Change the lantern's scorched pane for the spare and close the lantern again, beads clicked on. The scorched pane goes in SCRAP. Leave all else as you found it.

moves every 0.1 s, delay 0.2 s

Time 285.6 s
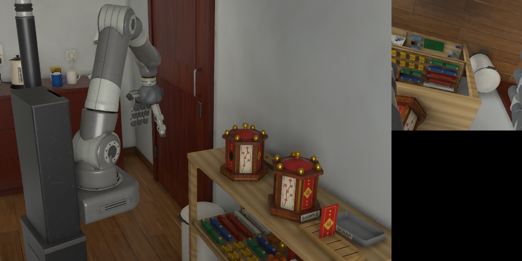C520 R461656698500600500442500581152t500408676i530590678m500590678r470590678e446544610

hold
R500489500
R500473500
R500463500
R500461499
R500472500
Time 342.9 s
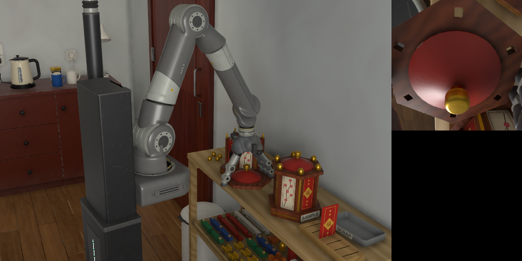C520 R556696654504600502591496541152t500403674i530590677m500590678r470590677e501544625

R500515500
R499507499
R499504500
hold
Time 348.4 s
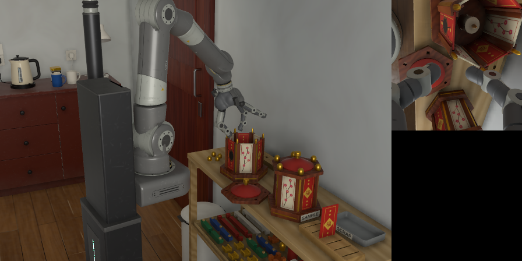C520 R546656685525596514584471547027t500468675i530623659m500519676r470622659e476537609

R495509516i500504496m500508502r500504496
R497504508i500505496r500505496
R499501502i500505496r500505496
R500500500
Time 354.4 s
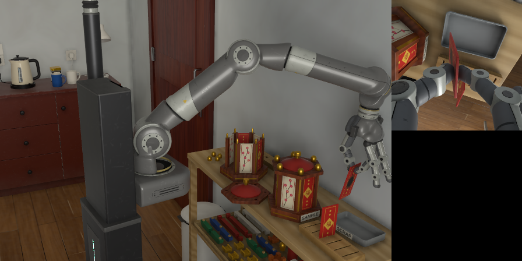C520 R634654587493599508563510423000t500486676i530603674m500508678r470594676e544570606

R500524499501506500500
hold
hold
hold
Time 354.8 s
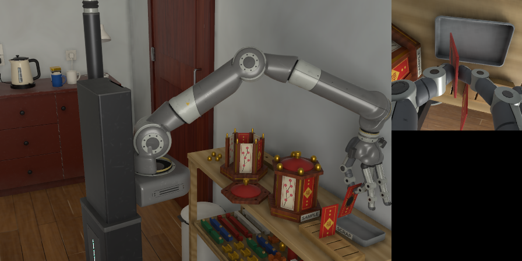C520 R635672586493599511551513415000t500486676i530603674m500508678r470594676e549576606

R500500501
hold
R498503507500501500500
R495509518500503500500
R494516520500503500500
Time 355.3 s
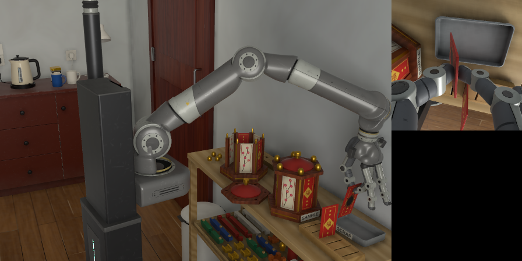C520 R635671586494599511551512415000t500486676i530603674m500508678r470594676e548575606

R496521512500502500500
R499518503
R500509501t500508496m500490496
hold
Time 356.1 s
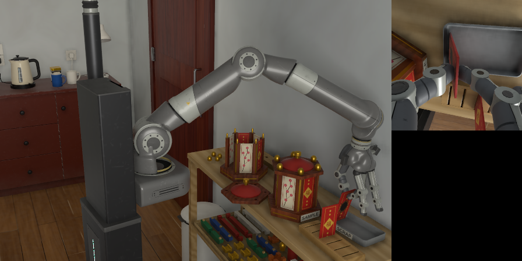C520 R633680593494599511548512413000t500486676i530603674m500508678r470594676e548576610

R501502498t500499500m500502500
R503503496t500497500m500503500
R504506492501500498500t500496499i500500501m500504499
R504508490501500496500t500492500i500506496m500510500r500509496
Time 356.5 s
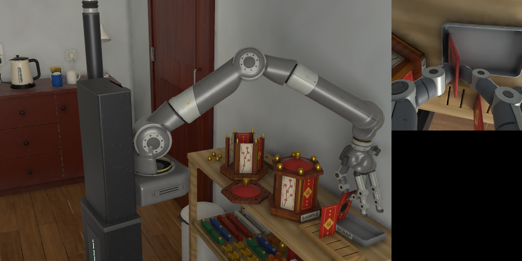C520 R634681592494599511548512413001t500485676i530603674m500509678r470594676e549576610

R504509489502500496500t500485500i500513491m500517500r500517491
R504510491502500496500t500484500i500509494m500519500r500517491
R504512491502500496500i500514489m500513500r500516489
R503513491502500496500t500494500i500509493r500514489
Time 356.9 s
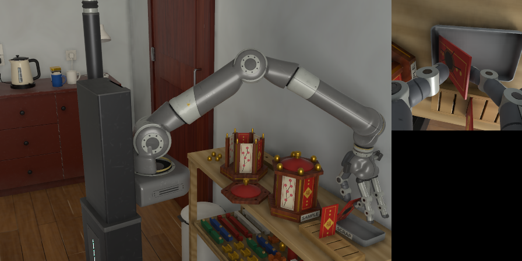C520 R636685588499599513549512414024t500475676i530609670m500522678r470606671e550577607

R503514492501500496500r500511491
R503514493501500495500i500505496r500508494
R503515494502500496500i500505496
R502516493501501497500i500505496
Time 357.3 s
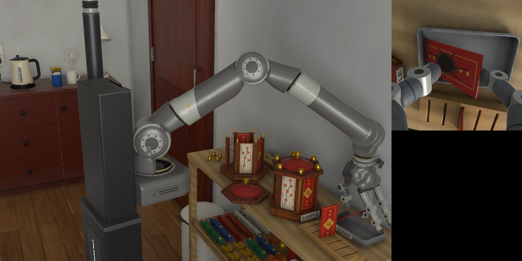C520 R637691585505599515550511414042t500466676i530617664m500532678r470622659e551578604

R503517493i500505496
R504516494500500499500i500505495
R507511488
R510504482
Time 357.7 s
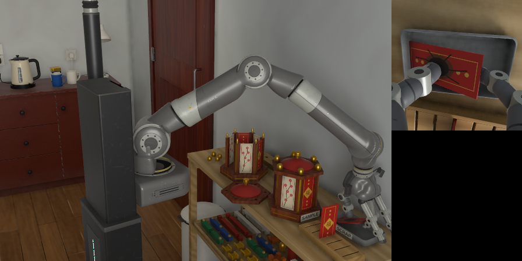C520 R639698582508598517549511414042t500466676i530622660m500532678r470625657e552581601

R508494484
R504485492
R501476498
R500472500
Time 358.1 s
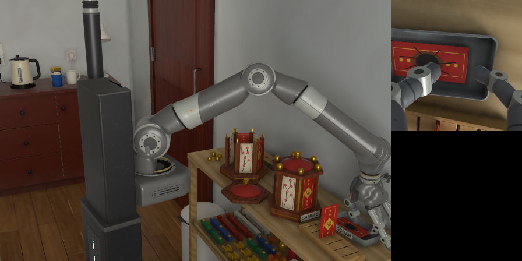C520 R642698576508598517550511414042t500466676i530625657m500532678r470625657e555585597

R501481500
R500493500
hold
hold
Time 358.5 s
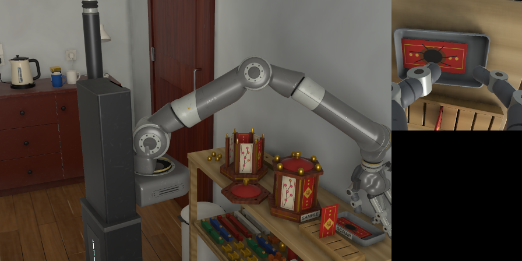C520 R642689575509598517550510414042t500466676i530625656m500532678r470625657e552581597

R489488498497502500500t500501500i500500501m500498500
R479475495494503501500t500504499i500497503m500494499r500498501
R471468494493503501500t500501500i500500501m500499500r500500499
R468470493493504501500t500504499i500498502m500495499r500499500
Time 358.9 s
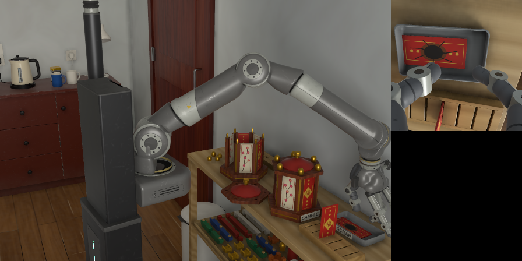C520 R641687575509599515549509413042t500466676i530625656m500531678r470625657e551579599

R467472492493504502500t500502500i500501499m500499500r500502498
R466472492492503503500m500497500r500501500
R465474492492503503500m500501501r500502499
R465478492492504502500t500502500i500502498m500497500r500499501
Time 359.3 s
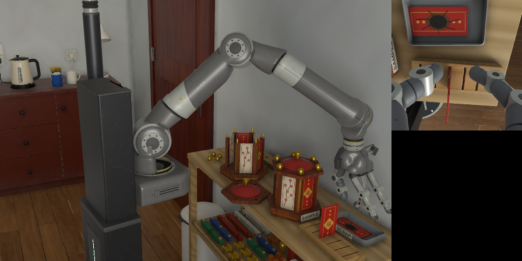C520 R627674571508600504543500410034t500469675i530623659m500527677r470623658e539564605

R469490493493503502500t500500501i500503497m500501500r500499500
R476502495495502503500m500501500
R487505497497501502500i500504496r500504496
Rr500505496
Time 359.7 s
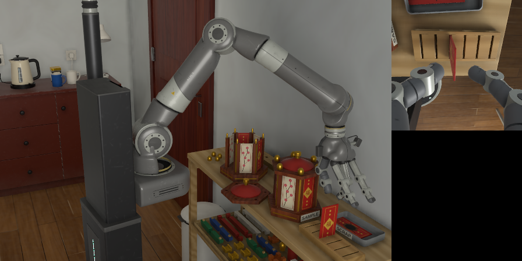C520 R612665568507600492539491408032t500471676i530622660m500526678r470622659e527554610

hold
hold
R503514500500499501500t500505499i500503497m500496500
R504526500500498500500t500506499
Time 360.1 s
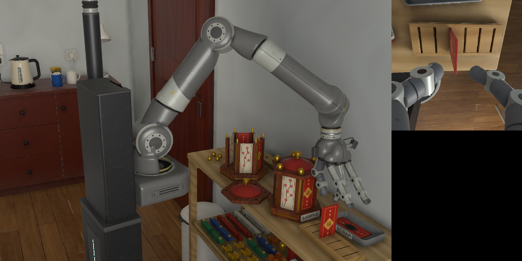C520 R609666567505599490538489408034t500470676i530622659m500527678r470624658e525554611

R503528500m500496500
R500521499t500505500m500496500
R499513500t500504500m500496500
R500508501500500500500t500504500m500496500
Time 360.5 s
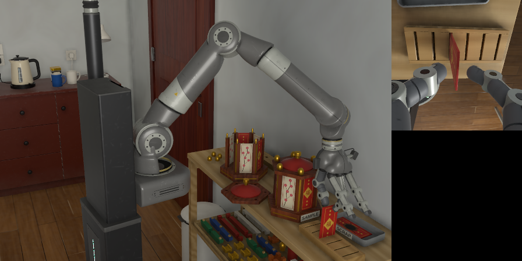C520 R610676567505599490540489409025t500475676i530621660m500523678r470625657e530557611

R500504500t500504500m500496500
Rt500504500m500496500
Rt500504500m500496500
R500499500t500504500m500496500
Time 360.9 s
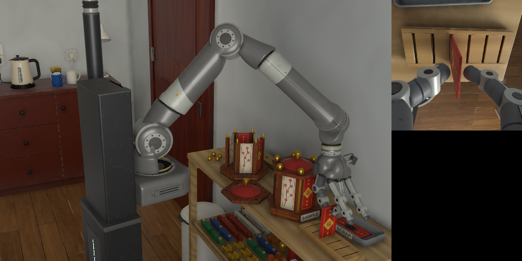C520 R610680567505599490540489409016t500479676i530621660m500519678r470625657e532558611

Rt500504500m500496500
R500499500t500504500m500496500
R500495500t500504500m500495500
R500489500t500504500m500495500
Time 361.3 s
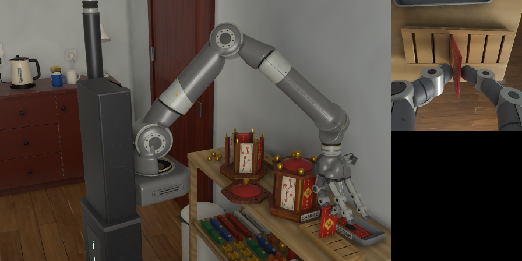C520 R610679567505599490540489409008t500483676i530621660m500515678r470625657e532558611

R500481500t500504500m500495500
R500474500500499500500t500501500m500499500
R499464502500494500500t500503498i500502498m500495497r500498502
R498454503500489500500t500505497i500498501m500490495r500494505
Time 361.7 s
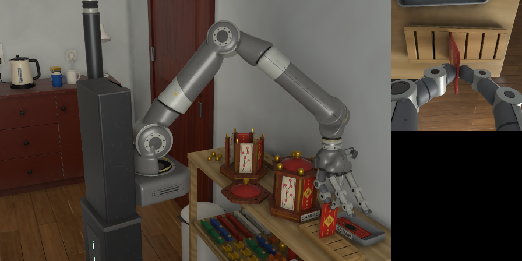C520 R610675567505599490540489409001t500487676i530621660m500511679r470625657e529557611

R496449506500486501500t500507497i500494505m500489495r500492506
R494448510500486501500i500493505r500493506
R492450517500486501500i500495504r500492506
R488453523500485500500i500496503r500492506
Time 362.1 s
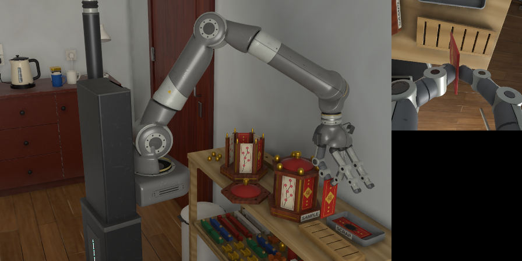C520 R609655568507599491553488416000t500487675i530616665m500509677r470619661e520550609

R485458530500485501500i500499501r500492506
R481464535500485501500r500492505
R479473541500485501500
R477480544500486501500
